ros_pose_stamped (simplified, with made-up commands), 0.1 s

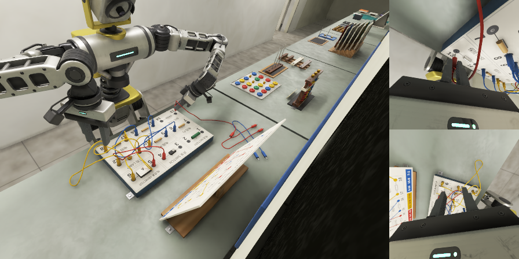R 346 -259 1045, 0 -1 -100, -87 -50 0, 38. L 226 179 882, -51 -28 -82, 49 -87 -1, 11. Base. Camera 779 -411 1470, -44 60 -67, 74 66 11
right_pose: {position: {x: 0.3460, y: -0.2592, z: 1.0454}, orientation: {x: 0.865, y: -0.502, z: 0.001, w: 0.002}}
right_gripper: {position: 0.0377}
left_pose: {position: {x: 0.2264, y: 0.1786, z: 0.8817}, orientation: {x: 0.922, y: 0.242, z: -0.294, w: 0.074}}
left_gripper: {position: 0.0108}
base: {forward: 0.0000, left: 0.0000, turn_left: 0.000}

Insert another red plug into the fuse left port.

left_pose: {position: {x: 0.2278, y: 0.1778, z: 0.8803}, orientation: {x: 0.921, y: 0.243, z: -0.294, w: 0.074}}
left_gripper: {position: 0.0000}
base: {forward: 0.0000, left: 0.0001, turn_left: 0.000}
